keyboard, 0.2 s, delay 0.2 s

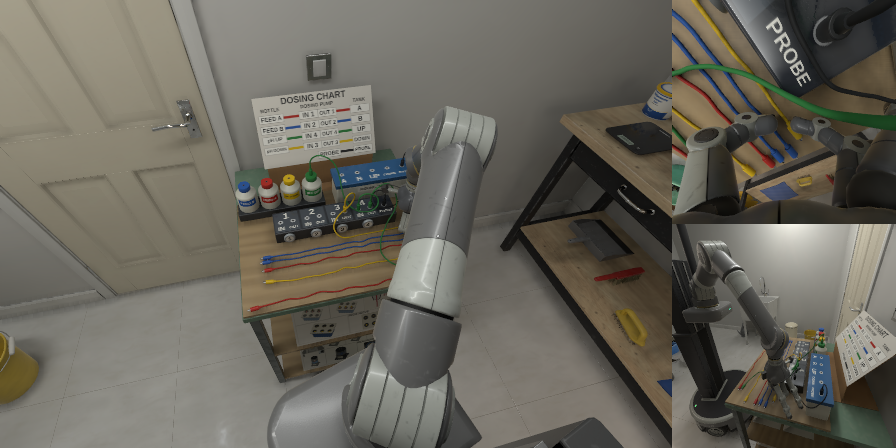R 245 874 729, 1 100 0, 39 -1 92, 15, tips 0 -20 158, 30 125 157, 0 18 160, -30 125 157. Base. Head -28 50. Camera 1665, 0 77 64, 100 0 0

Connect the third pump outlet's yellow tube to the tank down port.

> f4 x10 thumb 0 2 0 middle 0 -2 0
